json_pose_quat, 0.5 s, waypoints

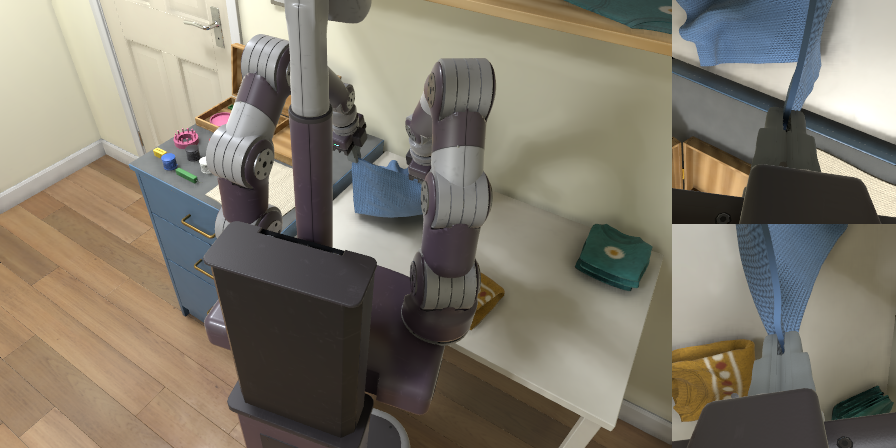R 430 -91 993, 36 -8 -93, 91 -19 37, 3. L 477 116 994, 37 -7 -93, -91 19 -37, 4. Base. Camera -545 -213 1751, 69 25 -68, 35 -94 0
{"right": {"position": [0.430, -0.091, 0.993], "rotation": [0.146, 0.763, 0.619, 0.117], "gripper": 0.003}, "left": {"position": [0.477, 0.116, 0.994], "rotation": [0.121, -0.618, 0.763, -0.147], "gripper": 0.004}, "base": [0.000, 0.000, 0.000]}

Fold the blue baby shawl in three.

{"right": {"position": [0.427, -0.090, 0.995], "rotation": [0.147, 0.763, 0.618, 0.119], "gripper": 0.000}, "left": {"position": [0.473, 0.116, 0.996], "rotation": [0.122, -0.618, 0.763, -0.148], "gripper": 0.007}, "base": [-0.079, 0.021, -0.002]}
